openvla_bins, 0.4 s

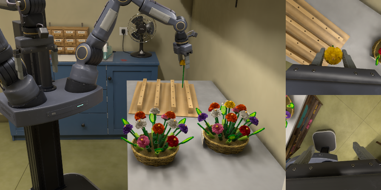R -351 -78 986, -2 93 38, -73 24 -64, 110. L 222 -161 1568, 17 87 46, 45 35 -82, 47. Base. Camera 1512, 2 -93 -38

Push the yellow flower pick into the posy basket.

128 128 128 128 128 128 255 103 136 57 127 123 127 88 128 128 128
